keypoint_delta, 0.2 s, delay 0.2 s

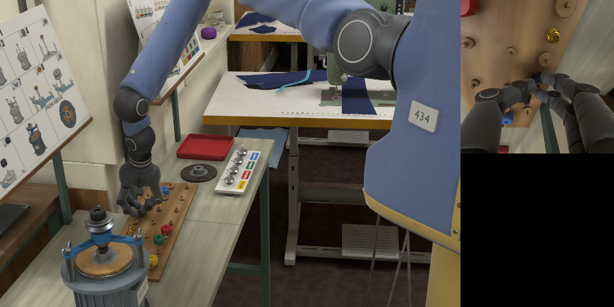R -292 900 1511, -14 95 28, -99 -13 -6, 1, tips 0 -13 176, 15 15 178, -15 6 176. Base. Camera 936, -2 44 90, 100 4 0

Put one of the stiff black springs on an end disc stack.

R501498500495499499504500500t500507497i500491497m500499499 B500500500
